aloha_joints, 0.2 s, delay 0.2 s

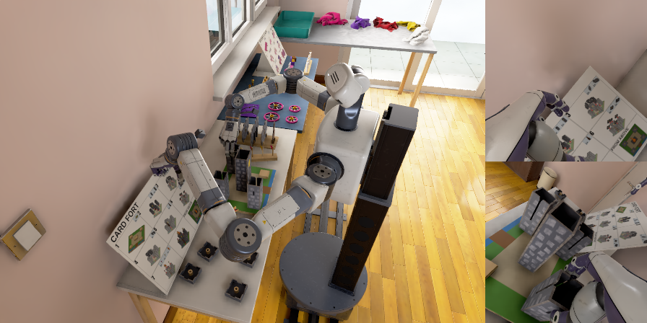R joints 93 31 -94 91 119 -61 -49, 515 -17 144, 0 -1 -100, -20 98 -1, 49, tips 15 14 124, 24 78 125, 7 78 125, -10 42 56, -22 42 51. L joints 96 72 -70 102 83 -80 23, 550 373 297, 0 0 -100, -99 13 0, 74, tips 15 -3 124, 24 -91 126, 7 -91 125, -10 -40 66, -21 -39 59. Torso joints 557. Base. Camera -45 977 1060, 35 -67 -65, -90 -44 -2
[1.668, 1.252, -1.218, 1.787, 1.443, -1.402, 0.400, 0.77, 0.015, -0.003, 0.124, 0.024, -0.091, 0.126, 0.007, -0.091, 0.125, -0.010, -0.040, 0.066, -0.021, -0.039, 0.059, 1.625, 0.536, -1.641, 1.583, 2.084, -1.068, -0.856, 0.51, 0.015, 0.014, 0.124, 0.024, 0.078, 0.125, 0.007, 0.078, 0.125, -0.010, 0.042, 0.056, -0.022, 0.042, 0.051, 0.557, 0.000, 0.000, 0.000]

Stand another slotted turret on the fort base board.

[1.668, 1.252, -1.218, 1.786, 1.443, -1.402, 0.400, 0.77, 0.015, -0.002, 0.124, 0.023, -0.091, 0.126, 0.007, -0.091, 0.125, -0.010, -0.040, 0.066, -0.021, -0.039, 0.059, 1.623, 0.536, -1.641, 1.583, 2.082, -1.067, -0.857, 0.63, 0.015, 0.006, 0.124, 0.024, 0.085, 0.125, 0.007, 0.085, 0.125, -0.010, 0.042, 0.056, -0.022, 0.042, 0.051, 0.557, 0.000, 0.000, 0.000]
